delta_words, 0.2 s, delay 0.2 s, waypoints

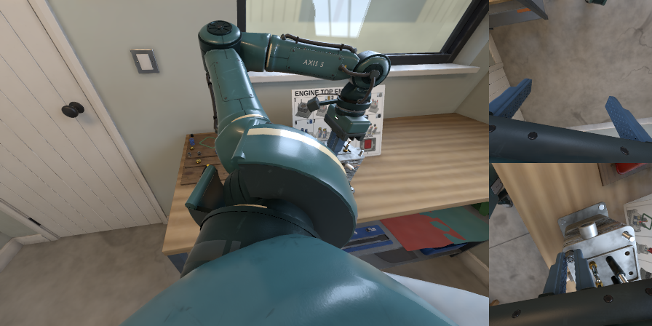R 248 276 377, 0 100 0, -4 0 100, 12. L -459 231 -36, 0 100 0, -22 0 -98, 110. Base. Head -77 40. Camera 455, 0 64 77, 100 0 0

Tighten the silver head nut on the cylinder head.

R left 2 down 1 away 1 cw 51 close 3 L right 0 B500500500 E501500
